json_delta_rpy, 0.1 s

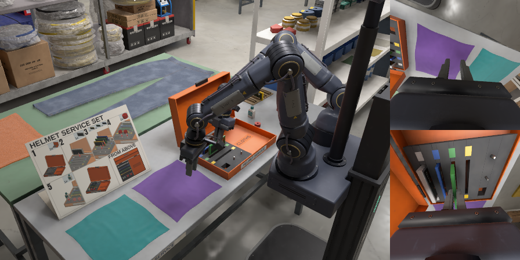R 422 178 91, 0 24 -97, -100 1 0, 7. L 300 484 181, 10 3 -99, -24 97 0, 25. Base. Camera -356 1205 976, 56 -63 -54, -75 -66 0

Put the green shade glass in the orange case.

{"right": {"position": {"x": -0.6, "y": -0.5, "z": -4.0}, "grip": 0.00}}
